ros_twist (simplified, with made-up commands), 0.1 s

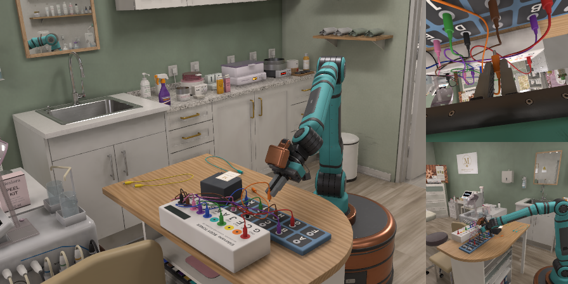R 825 228 116, 81 -8 -58, 9 100 0, 12. Base. Camera 1858 1048 740, -65 -69 -32, -71 70 -6

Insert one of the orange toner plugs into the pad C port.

twist: {linear: {x: 0.137, y: 0.036, z: -0.048}, angular: {x: 0.00, y: 0.00, z: 0.00}}
gripper: {position: 0.000}
cmd_vel: {linear: {x: 0.000, y: 0.000}, angular: {z: 0.00}}
